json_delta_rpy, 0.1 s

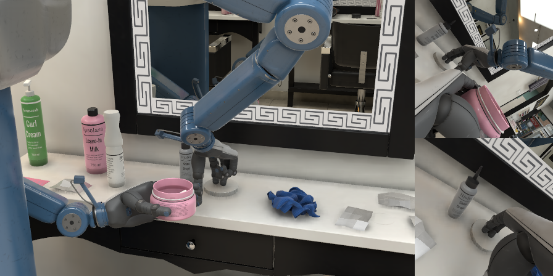R 412 -403 36, 1 0 -100, 98 -18 1, 124, tips 22 -6 176, 34 139 178, 9 139 178, -14 57 94, -30 55 85. L 164 -391 119, -24 -96 14, -97 24 0, 109, tips 22 -3 178, 30 -142 179, 5 -126 179, -18 -132 172, -39 -129 154. Camera -983 -801 746, 90 26 -35, 27 -96 -1

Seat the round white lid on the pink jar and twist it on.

{"right": {"grip": 0.90}, "left": {"grip": 0.70}}
